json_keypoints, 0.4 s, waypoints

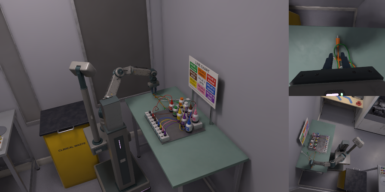R 251 -568 50, 0 1 -100, 0 -100 -1, 25. Base. Camera -1606 340 1295, 78 -33 -53, -44 -89 -9
{"arm": {"points": [251.3, -569.6, 170.3, 250.9, -545.7, 50.5, 251.1, -591.1, 50.1]}, "base": [0.0, 0.0, 0.000]}

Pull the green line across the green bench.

{"arm": {"points": [247.0, -567.3, 130.2, 246.1, -543.5, 10.4, 247.3, -589.0, 10.0]}}
